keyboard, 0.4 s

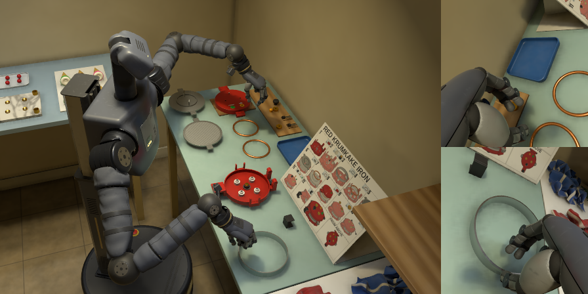R 111 1231 925, 0 100 0, 100 0 -4, 24, tips 15 27 124, 24 66 126, 6 66 125, -10 40 66, -22 39 60. L 185 1112 1574, 0 100 -1, -94 0 35, 25, tips 15 -27 125, 24 -67 126, 6 -67 125, -10 -40 66, -21 -39 59. Base. Camera 1295, 2 66 75, 100 -4 0

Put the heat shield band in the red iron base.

R> a1 f6 x1
